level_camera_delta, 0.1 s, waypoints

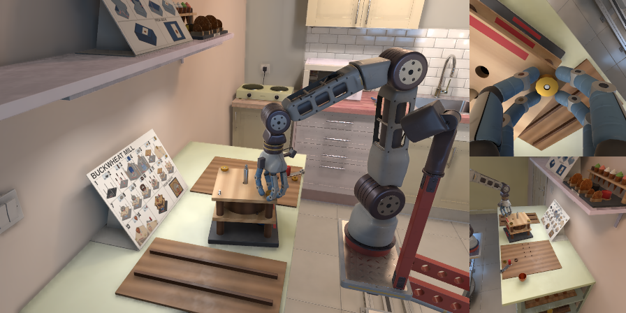R 121 550 890, 0 100 0, 54 0 -84, 19, tips 19 -18 147, 18 18 147, -18 17 147, -18 -18 146. Base. Camera 746, 1 43 90, 100 -1 0

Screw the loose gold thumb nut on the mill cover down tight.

R499500500500399500488t500507500i500493500m500495500r500505500 B500500500
